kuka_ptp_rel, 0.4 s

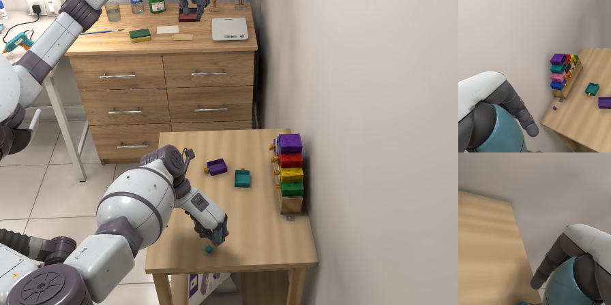R joints 149 39 -110 120 68 -95 118, 717 -135 862, 1 -1 -100, 78 -62 1, 11, tips 22 36 153, 23 81 155, 9 54 93. L joints 152 70 -71 87 107 -95 -10, 685 471 1208, 0 0 -100, -81 59 0, 12, tips 21 -36 153, 23 -81 155, 9 -54 93. Torso joints 238. Base. Camera 744 -831 1834, 3 72 -69, 100 -5 -1

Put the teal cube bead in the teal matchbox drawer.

R: PTP_REL {A1 -0.51, A2 0.52, A3 0.19, A4 0.38, A5 0.89, A6 -1.74, A7 4.29}
R: GRIP(11.3)
L: GRIP(11.5)
